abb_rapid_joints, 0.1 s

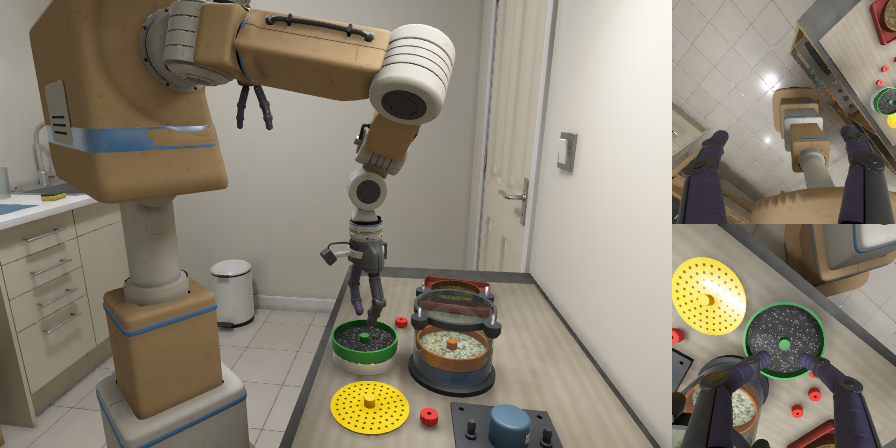R joints 76 60 -113 116 -60 -22 68, 260 -365 106, 0 0 -100, 29 96 0, 30, tips 0 -24 146, 0 23 147. L joints 128 13 -95 105 -84 36 -88, 327 117 444, 0 0 -100, 0 -100 0, 126, tips 0 75 146, 0 -74 147. Torso joints 670. Base. Camera -247 -875 467, 63 73 -25, 76 -65 -2
T_ROB_R: MoveAbsJ [75.6,60.4,-113.2,116.3,-59.8,-21.6,68.4], vmax, fine, tool0;
T_ROB_R: g_MoveTo 30.2;
T_ROB_R: Set_thumb [0.0,-23.6,146.2];
T_ROB_R: Set_index [0.0,23.2,146.8];
T_ROB_L: MoveAbsJ [127.7,13.0,-95.4,104.7,-83.5,36.2,-88.0], vmax, fine, tool0;
T_ROB_L: g_MoveTo 126.1;
T_ROB_L: Set_thumb [0.0,74.6,146.0];
T_ROB_L: Set_index [0.0,-74.0,146.6];
Set_torso [670.0];
Set_base [0.0,0.0,0.0];

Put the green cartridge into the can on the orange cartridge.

T_ROB_R: MoveAbsJ [75.2,59.4,-115.6,114.5,-56.5,-22.0,66.3], vmax, fine, tool0;
T_ROB_R: g_MoveTo 30.8;
T_ROB_R: Set_thumb [0.0,-23.9,146.1];
T_ROB_R: Set_index [0.0,23.6,146.8];
Set_base [-0.1,0.0,0.0];
